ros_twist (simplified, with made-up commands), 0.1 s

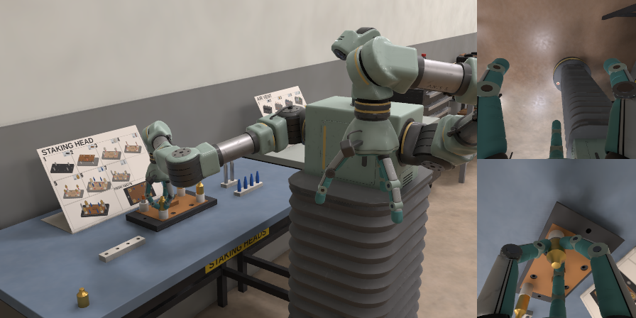R 257 -589 76, 0 1 -100, -5 -100 -1, 19, tips 0 -17 146, 17 4 145, -13 13 144. L 487 229 365, 0 0 -100, 51 -86 0, 142, tips 0 82 147, 71 -41 147, -71 -41 147. Base. Camera 1261 570 698, -74 -61 -30, -63 78 -2

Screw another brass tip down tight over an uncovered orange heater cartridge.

right_twist: {linear: {x: 0.000, y: 0.000, z: 0.000}, angular: {x: -0.01, y: 0.02, z: -0.33}}
right_gripper: {position: 0.004}
right_thumb: {thumb_x: 0.000, thumb_y: 0.000, thumb_z: 0.000}
right_index: {index_x: 0.000, index_y: 0.000, index_z: 0.000}
right_middle: {middle_x: -0.010, middle_y: -0.016, middle_z: -0.002}
left_twist: {linear: {x: 0.000, y: 0.000, z: 0.000}, angular: {x: 0.00, y: 0.00, z: 0.00}}
left_gripper: {position: 0.142}
left_thumb: {thumb_x: 0.000, thumb_y: 0.000, thumb_z: 0.000}
left_index: {index_x: 0.000, index_y: 0.000, index_z: 0.000}
left_middle: {middle_x: 0.000, middle_y: 0.000, middle_z: 0.000}
cmd_vel: {linear: {x: 0.000, y: 0.000}, angular: {z: 0.00}}
